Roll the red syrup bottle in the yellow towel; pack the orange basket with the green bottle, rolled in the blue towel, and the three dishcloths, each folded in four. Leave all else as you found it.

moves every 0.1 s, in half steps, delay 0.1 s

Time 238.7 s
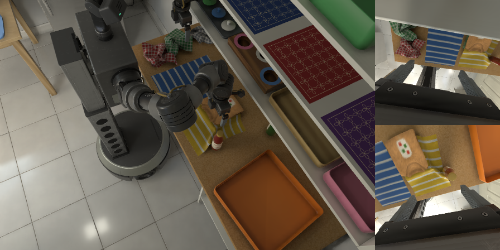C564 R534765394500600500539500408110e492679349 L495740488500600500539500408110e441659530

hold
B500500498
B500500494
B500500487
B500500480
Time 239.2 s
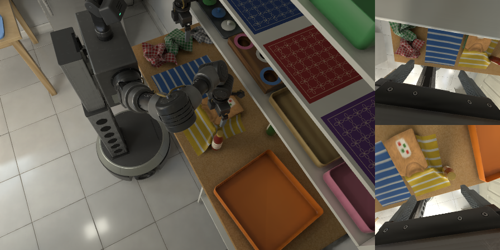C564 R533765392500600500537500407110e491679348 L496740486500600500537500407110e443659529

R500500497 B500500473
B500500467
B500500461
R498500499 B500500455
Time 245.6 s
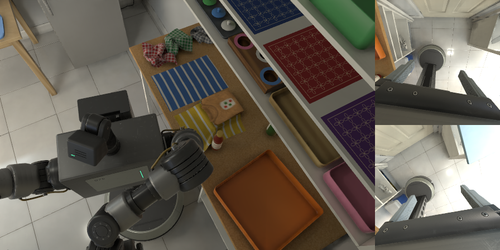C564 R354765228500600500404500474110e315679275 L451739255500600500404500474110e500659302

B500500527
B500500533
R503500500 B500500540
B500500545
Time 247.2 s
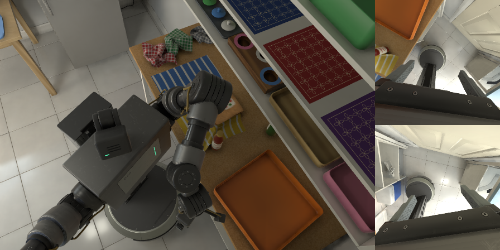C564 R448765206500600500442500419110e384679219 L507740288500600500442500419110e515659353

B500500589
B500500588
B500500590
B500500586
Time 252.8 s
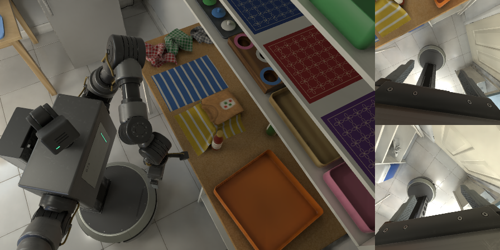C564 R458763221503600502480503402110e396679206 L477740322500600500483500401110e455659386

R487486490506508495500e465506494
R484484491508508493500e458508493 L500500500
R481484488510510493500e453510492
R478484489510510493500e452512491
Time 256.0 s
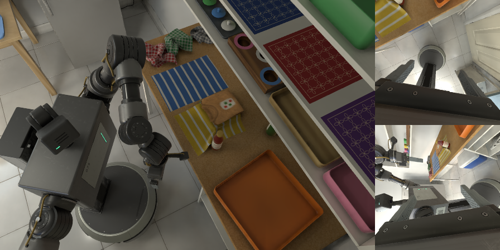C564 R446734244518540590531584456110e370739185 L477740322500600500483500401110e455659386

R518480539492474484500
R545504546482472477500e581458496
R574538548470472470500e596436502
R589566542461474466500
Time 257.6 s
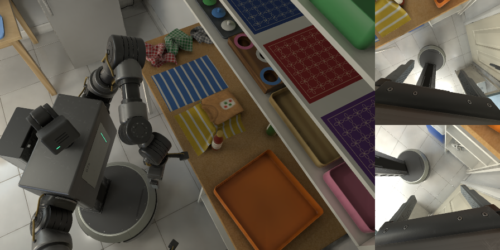C564 R483780250500598520599503487110e433706201 L477740322500600500483500401110e454659386

R512528477474472495500
R510522480478476496500
R508516483483480500500
R505512486486484499500
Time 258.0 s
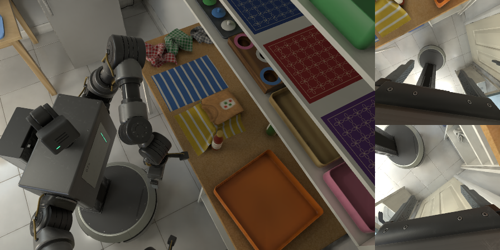C564 R485785246500600505600500504110e438704205 L477740322500600500483500401110e454659386

R503508492491490498500
R502504497496494499500
hold
hold
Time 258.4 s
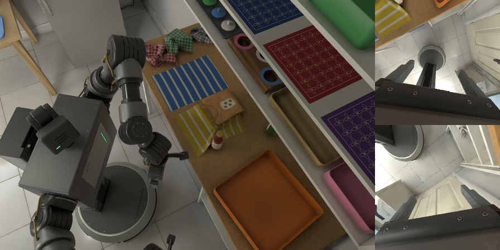C564 R486786245500600500600500509110e440704206 L477740322500600500483500401110e454659386

hold
B503500504
B511500516
R502500501 B521501530
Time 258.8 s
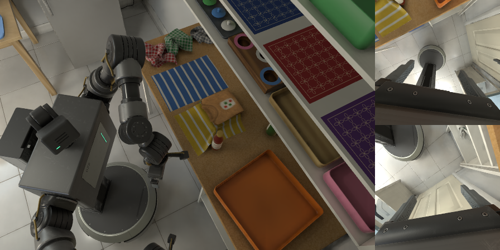C564 R487785246500600500599500511110e441704207 L478739323500600500485500401110e455659387

R509502504 B532501539
R511504506499500502500 L512504507 B540501546
R508502503 B546501555
R502500501 B550502564
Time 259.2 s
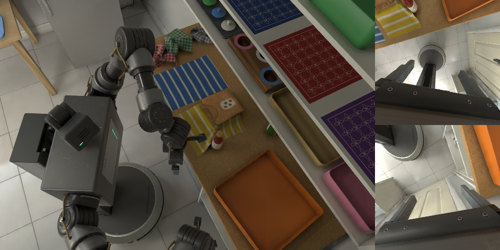C564 R521786265500600500596500528110e483704219 L498740339500600500502500400110e463659398

B551502565
B550502567
B545501560
B539500553
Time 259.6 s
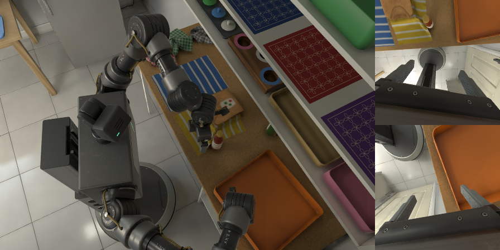C564 R551786290500600500590500545110e517704234 L516740358500600500520500402110e470659408

B530500542
B520499529
R494496495 B509499513
R493498492
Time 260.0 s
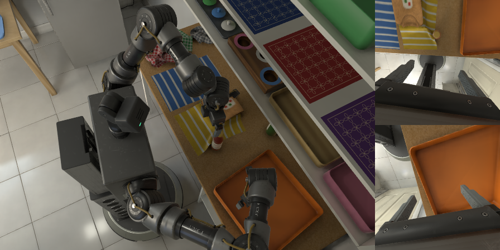C564 R568786307499600500584501554110e543704251 L525740371500600500530500405110e474659418

L495498494
hold
R500500503
Re498492503
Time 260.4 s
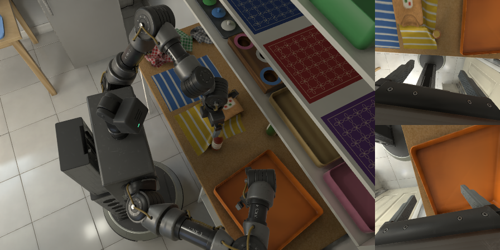C564 R567786306500600500584500554110e544704251 L524740371500600500530500405110e475659418

hold
hold
hold
hold
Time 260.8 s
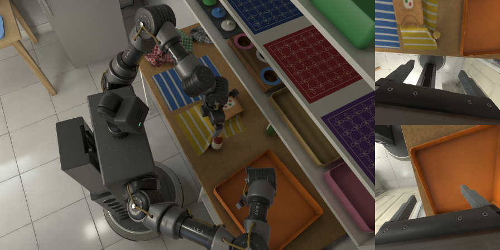C564 R567786306500600500584500554110e544703252 L524740371500600500530500405110e474659418

hold
R498502509 L498502509500494500500 B500500500
R495504516e502488517 L494504518500488500500
R492506527e504480528 L491506528500478500500
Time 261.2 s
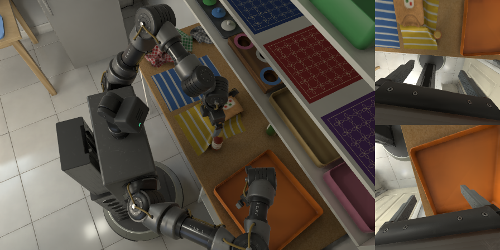C564 R567786307500600500584500554110e544703252 L524740372500600500533500405110e474659418

R492508537e508484533 L487508538500472500500
R492512544500498500500 L486512545500466500500
R491516546 L485514549500464500500
R491516546500498500500 L485516549500462500500
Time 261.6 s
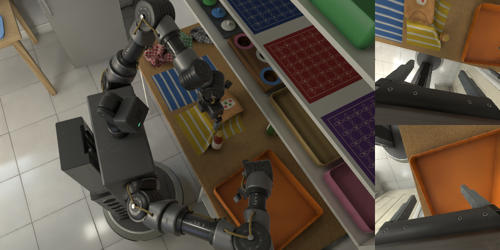C564 R565788316500600500584500555110e547701260 L521742381500600500554500416110e474660428

R490518547 L484516548500462500500
R492518547 L487516548500462500500
R492520547 L487516548500462500500
R494520545500498500500 L487520548500460500500
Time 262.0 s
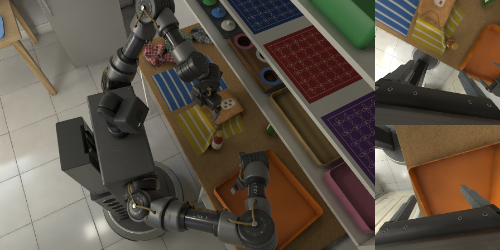C564 R564792324500600500583500555110e549702267 L519745389500600500572500431110e473661436

R494522545 L488520546500460500500
R494522545 L486520545502460501500
R492522544e512508541 L488518543502462501500
R495522544501498498500e509506544 L488520543500462500500
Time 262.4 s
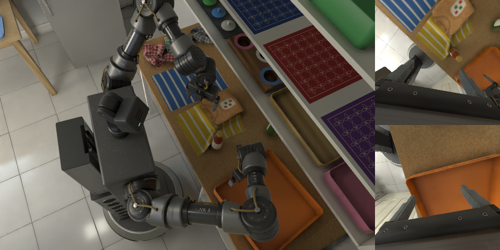C564 R562797334500600499583501556110e553705278 L516750400500600500590500456110e472664446

R495524544 L489522542500462500500
R494526548 L489524542500460500500
R493526550e514530548 L490524543500460500500
R494528548 L490524543500460500500
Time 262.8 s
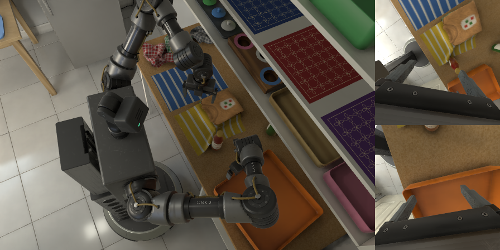C564 R561801342500600500582500557110e555706285 L514754407500600500598500479110e472666453

R497530540 L492524541500462500500e492512531
R502534531 L491526538500462500500e493512530
R506536519 L490526537500462500500e493514530
R509538512 L490530537502462501500
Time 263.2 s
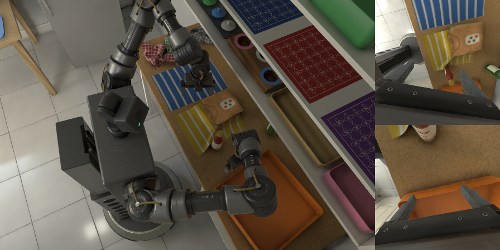C564 R561809350500600500582500557110e557713295 L512760416500600500600500510110e470670461

R511540508 L491530538500462500500
R512544507 L492532537500460500500
R511548506 L494530538500460500500
R508546506 L494528535502464501500
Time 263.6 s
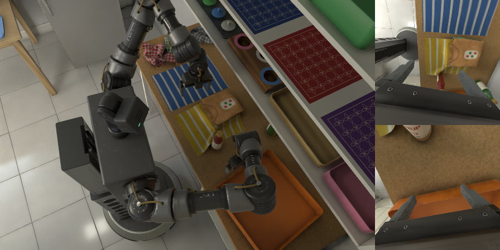C564 R563817352500600500582500557110e559720298 L511766424500600500593500536110e469674468

R509544504500500500500 L494526528500470500500
R508534503 L496520519500476500500
R506524502 L496514515500482500500
R502512501
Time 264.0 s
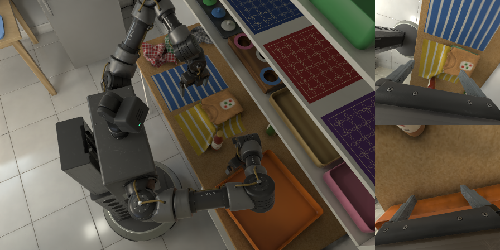C564 R565824353500600500582500557110e560725299 L510770428500600500586501552110e469677471

L499502502
R498500499
hold
L500500500
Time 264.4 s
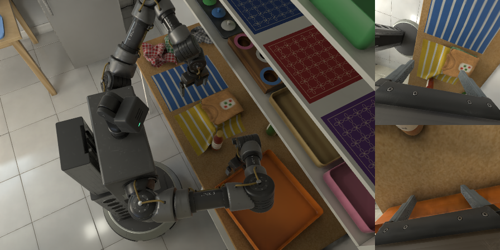C564 R565825353500600500582500557110e560726300 L510771429500600500585500553110e469678472

R501500498
R504500495
R505500494
R507498490
R507498490
